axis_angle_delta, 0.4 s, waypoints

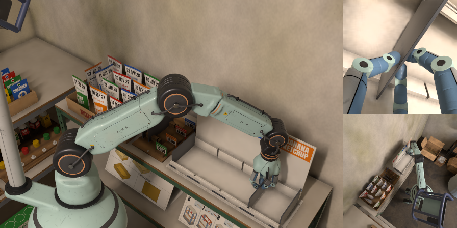R 215 -582 77, -1 2 -100, 36 93 1, 8, tips 0 -7 147, 12 7 147, -11 8 147. Base. Camera -719 -572 1146, 72 26 -64, 33 -94 -1

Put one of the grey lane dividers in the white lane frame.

position: 0.0 0.0 -0.6; gripper: 0.7; thumb: 0.0 0.0 0.0; index: 0.0 0.0 0.0; middle: -0.1 0.0 0.0
base: 0.0 0.0 0.0
